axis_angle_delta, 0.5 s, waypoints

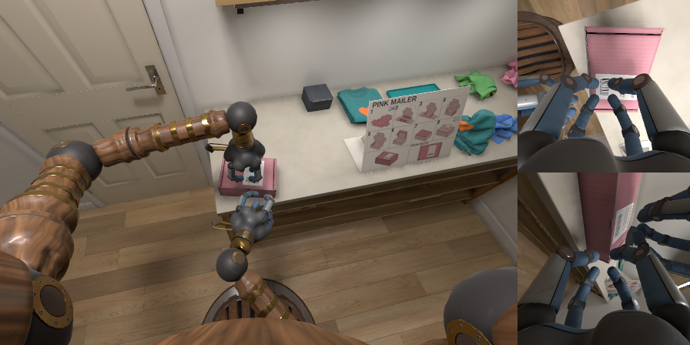R 462 -8 906, 84 -28 -46, 17 -67 72, 29, tips 0 -25 179, 29 0 180, 0 24 178, -25 0 179. L 557 45 948, 2 0 -100, 73 68 2, 30, tips 0 24 179, 25 0 179, 1 -26 179, -25 0 179. Base. Head 0 58. Camera 103 1 1679, 53 0 -85, 0 -100 0

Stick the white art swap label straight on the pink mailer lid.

right position: 0.5 -4.4 3.4; rotation: 0.20 -0.03 0.98 23.0; gripper: 3.0; thumb: 0.0 0.0 0.0; index: -0.4 0.0 -0.1; middle: 0.0 0.0 0.0; ring: 0.0 0.0 0.0
left position: -0.7 6.9 2.5; rotation: 0.47 0.88 0.06 0.4; gripper: 3.0; thumb: 0.0 0.0 0.0; index: -0.1 0.0 0.0; middle: -0.1 0.1 0.0; ring: 0.0 0.0 0.0
base: 0.0 0.0 0.0
